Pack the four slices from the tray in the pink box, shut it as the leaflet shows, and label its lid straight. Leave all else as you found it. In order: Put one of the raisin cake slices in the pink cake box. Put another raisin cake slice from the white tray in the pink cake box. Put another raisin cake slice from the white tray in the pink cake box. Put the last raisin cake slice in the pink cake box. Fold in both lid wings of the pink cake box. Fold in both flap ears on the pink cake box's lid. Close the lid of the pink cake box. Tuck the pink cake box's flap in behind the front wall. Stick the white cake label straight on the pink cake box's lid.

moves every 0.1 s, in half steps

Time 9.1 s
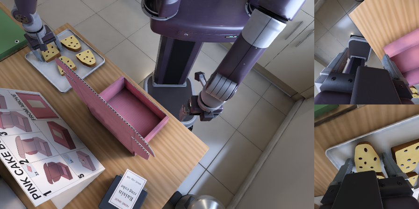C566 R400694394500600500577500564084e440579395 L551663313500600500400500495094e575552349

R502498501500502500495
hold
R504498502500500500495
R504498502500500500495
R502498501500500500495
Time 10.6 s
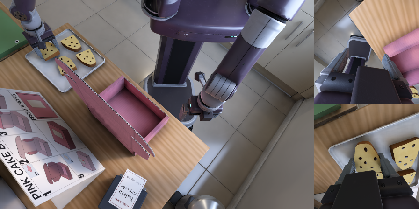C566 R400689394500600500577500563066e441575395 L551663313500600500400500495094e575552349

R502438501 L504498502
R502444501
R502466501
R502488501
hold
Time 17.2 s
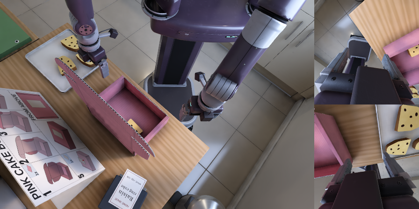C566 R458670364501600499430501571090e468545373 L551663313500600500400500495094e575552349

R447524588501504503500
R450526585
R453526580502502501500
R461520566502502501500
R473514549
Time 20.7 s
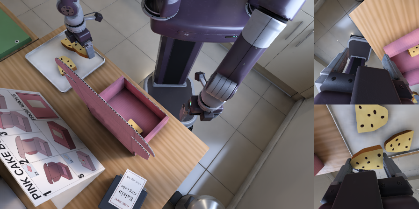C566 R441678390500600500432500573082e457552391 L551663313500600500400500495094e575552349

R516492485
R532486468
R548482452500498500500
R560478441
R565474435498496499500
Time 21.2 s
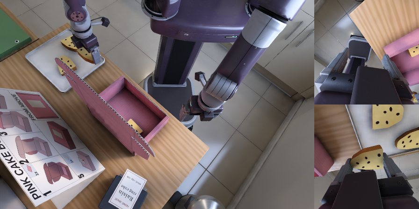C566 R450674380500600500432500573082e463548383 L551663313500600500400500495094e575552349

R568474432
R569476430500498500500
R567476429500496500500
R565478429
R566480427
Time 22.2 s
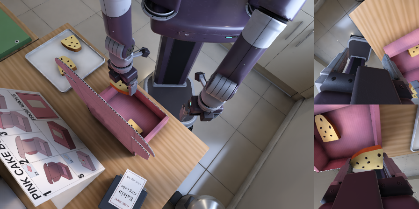C566 R486668343500600500428500569082e492541349 L551663313500600500400500495094e575552349

R567494425500498500500e570504472
R566494427e565506479
R563496434498496499500e556506479
R554498448e541506481
R540498461e531506485
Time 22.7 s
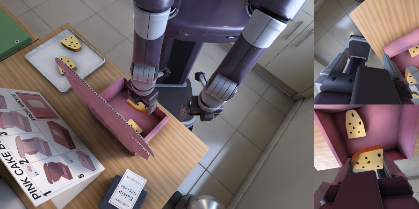C566 R504667324500600501426499567082e507543343 L551663313500600500400500495094e575552349

R522498479e517502492
R509498495498500499500e505500498
Re502500501
hold
R502500501
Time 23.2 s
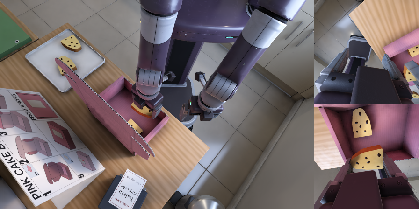C566 R507667321500600500426500567082e509543342 L551663313500600500400500495094e575552349

R502520501
R502542501
R501564498
R502576501
R501572503
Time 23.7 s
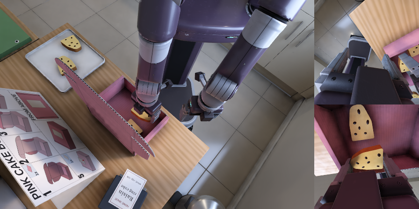C566 R507680320501600501426500567082e508555334 L551663313500600500400500495094e575552349

R503560503
R503548503
R501538503497500501514
R501520503500500500509
hold
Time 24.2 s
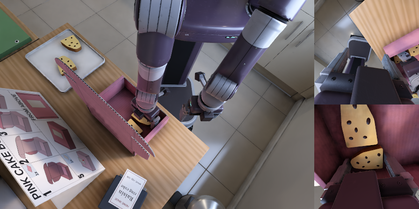C566 R507693321500600500426500567094e508566330 L551663313500600500400500495094e575552349

hold
hold
hold
hold
R502476501
R502448501
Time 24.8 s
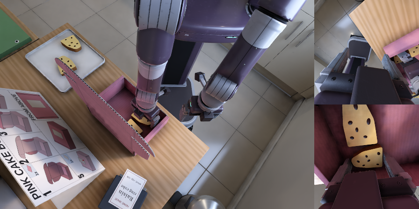C566 R507691320500600500426500567091e508565330 L551663313500600500400500495094e575552349

R501422503
R498410505500504500500
R477414518500516500500
R452430533500528500494
R430458547502540501500
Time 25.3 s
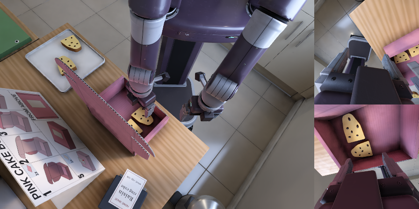C566 R502670324500600499434501575085e505545342 L551663313500600500400500495094e575552349

R415484556502550501500
R412496559502554501500
R411496561502554501500
R411496561502554501500
R411498561501554503500
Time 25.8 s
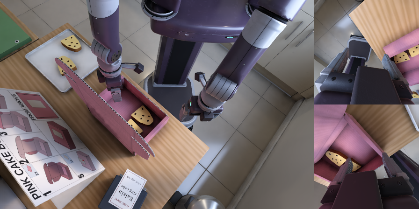C566 R478668339501600500476500597085e486543352 L551663313500600500400500495094e575552349

R411502561501554503500
R409504560501554503500
R409506560501552503500
R411510561502552501500
R411514561502554501500
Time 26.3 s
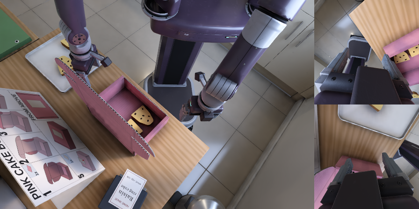C566 R451670356501600500529500596085e468545365 L551663313500600500400500495094e575552349

R411516561501554503500
R411518561501552503500
R413520561501552503500
R416520559501550503500
R421518554501548503500
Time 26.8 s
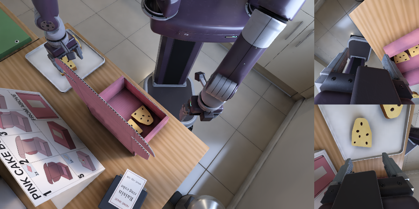C566 R428676371501600499570500572085e455553378 L551663313500600500400500495094e575552349

R435516545501540503500
R453510536501528503500
R476504520502516501500
R492500507
hold
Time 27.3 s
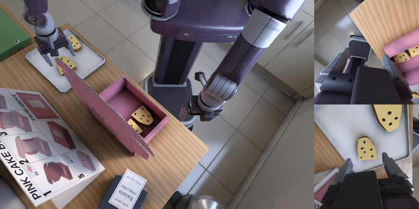C566 R420678377501600500581500558085e449558384 L551663313500600500400500495094e576552349

hold
R502518501
R502540501
R502550501499502502500
R502550501
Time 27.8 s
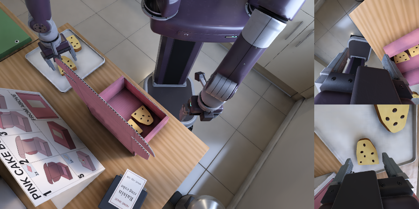C566 R419687377500600500582500557085e447564383 L551663313500600500400500495094e575552349

R502546501
R502538501
R501522503
hold
hold
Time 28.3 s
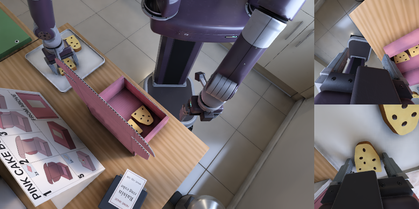C566 R419694377500600500582501558085e444571383 L551663313500600500400500495094e576552349

R504498502500500500495
hold
R502498501500500500495
R502498501500500500495
R502498501500500500495
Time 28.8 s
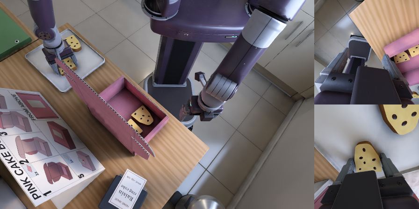C566 R420694377500600500582500557071e444571383 L551663313500600500400500495094e575552349

hold
R501498503500500500495
hold
R502498501500500500495
hold
R502496501500500500495
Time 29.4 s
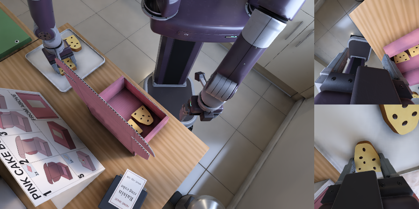C566 R420694377500600500582500557066e444571382 L551663313500600500400500495094e575552349

R502488501500500500504
R501476503
R501458503
R502442501
R502436501
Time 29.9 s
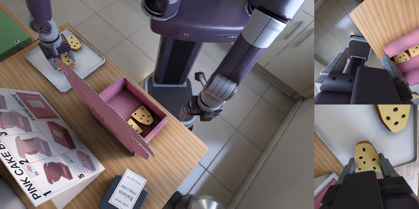C566 R420684377499600500582501558066e447564383 L551663313500600500400500495094e575552349

R504444502
R501466503
hold
hold
hold
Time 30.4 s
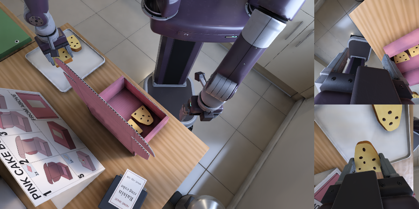C566 R419678377500600500582500557066e450558384 L551663313500600500400500495094e575552349

R516494490500488500500
R532490477500474500500
R547486464500462500500
R555482457498454499500
R561482453498450499500
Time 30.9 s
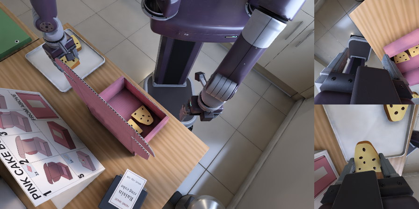C566 R430676368499600500560500580066e454554378 L551663313500600500400500495094e576552349

R564482452498448499500
R563480449501446498500
R563482447501446498500
R563482447498446499500
R562482447498446499500
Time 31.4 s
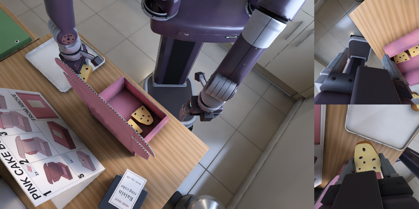C566 R446671354499600500514500599066e465548367 L551663313500600500400500495094e575552349

R560482446499446497500
R560486446499446497500
R559488443498446499500
R559490443498446499500
R559492443499446497500
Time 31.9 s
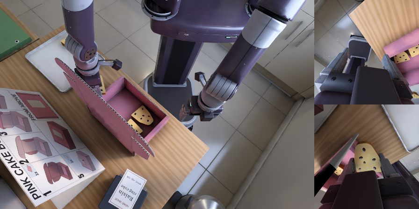C566 R462668338499600500465500593066e476545357 L551663313500600500400500495094e575552349

R557494442499448497500
R553496445498448499500
R550496448498452499500
R541496457498460499500
R530498468498470499500
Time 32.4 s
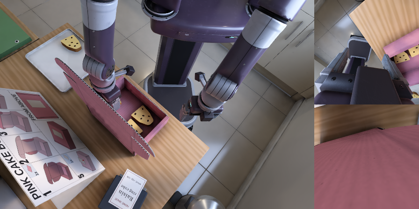C566 R473668326500600500431500572066e487545348 L551663313500600500400500495094e575552349

R516498483500484500500
R506498496
hold
R502498501498500499500
hold
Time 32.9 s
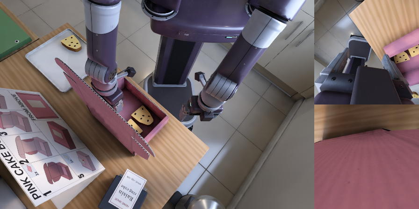C566 R475668323500600500426500567066e488546347 L551663313500600500400500495094e575552349

hold
R501518503
R501544503
R499566502
R501576503
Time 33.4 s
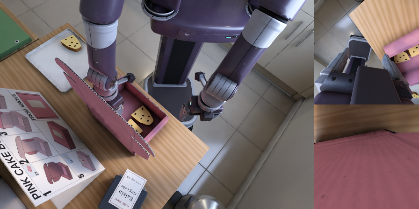C566 R475679323501600500426500567066e486553343 L551663313500600500400500495094e575552349

R501572503
R501560503
R503548503
R503536503500500500514
R502520501500500500513
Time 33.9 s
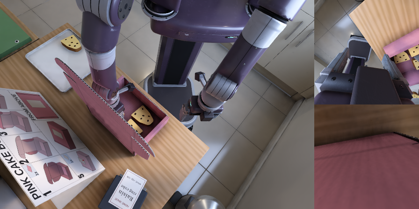C566 R475693324501600500426500567080e483567337 L551663313500600500400500495094e575552349

hold
hold
hold
hold
R501474503
R501448503
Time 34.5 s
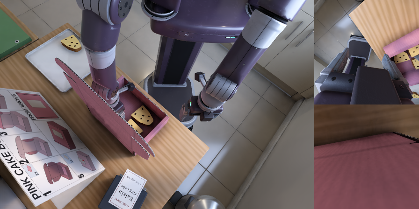C566 R475690323500600500426500567079e483566337 L551663313500600500400500495094e575552349

R502424501
R502410505500500500504
R493410525
R482424549500500500511
R471452573
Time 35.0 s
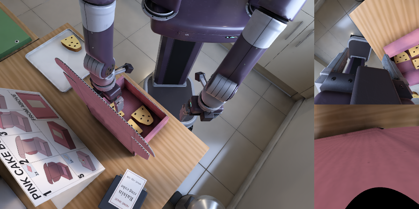C566 R473671328500600499426501567094e485547348 L551663313500600500400500495094e575552349

R461480590e461474548 Le502500501
R454496596
R451500594
R449502593
R445502592502498501500
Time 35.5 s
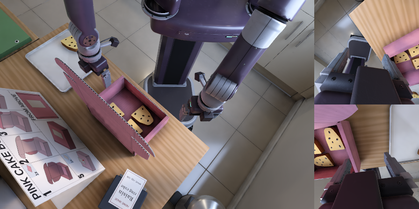C566 R459669354500600499426501567094e473543363 L551663313500600500400500495094e575552349

R443506591
R442510590
R442514590
R440514589
R442514590
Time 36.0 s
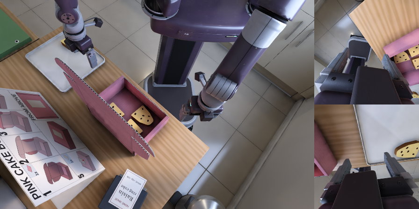C566 R443672378500600499425501566094e460547381 L551663313500600500400500495094e576552349

R442514590
R442514590
R442514588502498501500
R444514584
R447514579
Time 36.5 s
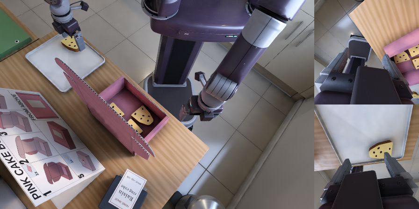C566 R429676398501600499424501565094e452553398 L551663313500600500400500495094e576552349

R457510566
R469506550
R485504528
hold
hold
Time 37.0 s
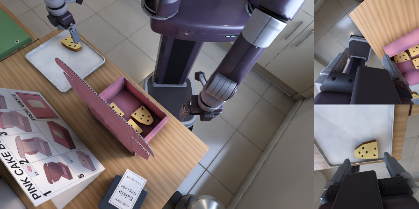C566 R422678409500600500424500565094e449557406 L551663313500600500400500495094e576552349

hold
R502518501
R503540503
R503550503
R502550501
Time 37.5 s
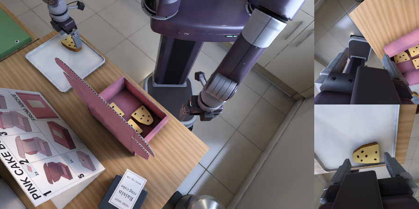C566 R422687409501600500424500566094e447563406 L551663313500600500400500495094e576552349

R504546500
R504538502
R502522501499500502500
hold
hold
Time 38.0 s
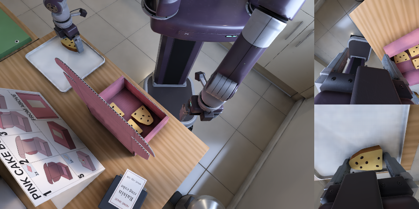C566 R422694409500600500424500565094e444570406 L551663313500600500400500495094e576552349

R502498501500500500495
hold
R502498501500500500495
hold
R502498501500500500495
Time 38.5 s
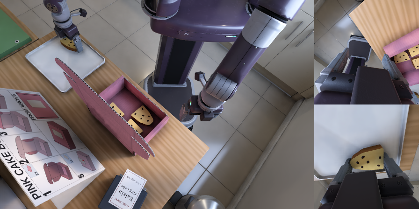C566 R422694409500600500424500565085e444570406 L551663313500600500400500495094e576552349

hold
R502498501498500499495
hold
R500498500500500500495
R500490500
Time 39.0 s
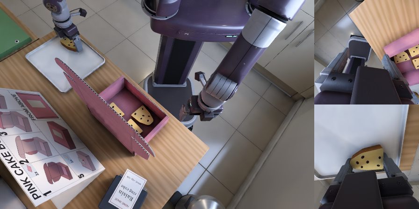C566 R422694409500600500424500565082e444570407 L551663313500600500400500495094e576552349

R502476501500500500504
R502456501
R502442501
R502438501
R502446501
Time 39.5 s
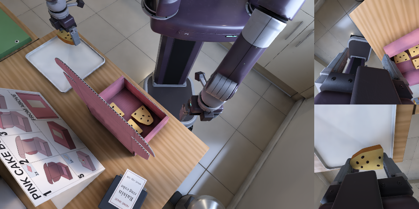C566 R422681409500600500424500565082e448560406 L551663313500600500400500495094e576552349

R502468501
R502488501
hold
R502498501
R505498498
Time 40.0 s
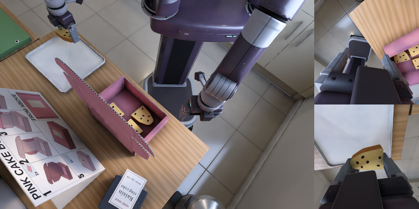C566 R422678409501600500424501565082e449557406 L551663313500600500400500495094e576552349

R518494484
R532490468
R549486450
R560484435
R569484430
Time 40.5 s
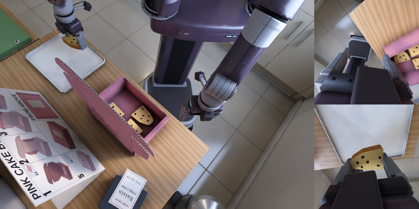C566 R433676397500600500425500566082e453552398 L551663313500600500400500495094e576552349

R571482427
R571482427498502499500
R572482427
R571484427
R571482425
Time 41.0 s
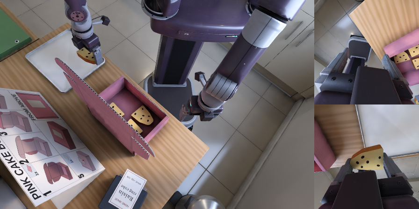C566 R452672377500600500425500566082e461546382 L551663313500600500400500495094e575552349

R569482426
R569482426501500498500
R570484424
R568486423498502499500
R568488423
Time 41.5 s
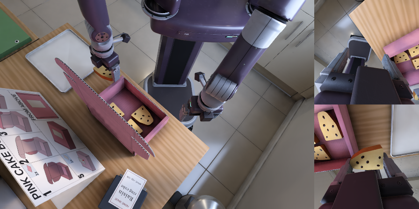C566 R471669356499600501426499567082e475542363 L551663313500600500400500495094e575552349

R570490424
R566490427
R561492429
R551494442
R538494456
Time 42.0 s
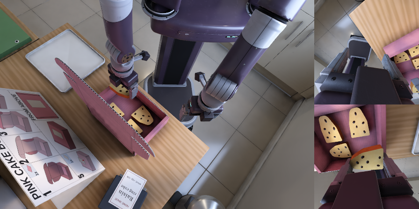C566 R487668339500600500426500567082e490542348 L551663312500600500400500495094e575552349

R520492476
R508494493
R501496498500502500500
hold
hold
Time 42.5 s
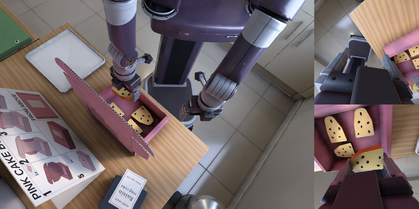C566 R488668337500600500426500568082e492541345 L551663313500600500400500495094e575552349

hold
R503520503
R503544503
R501566503
R501576503
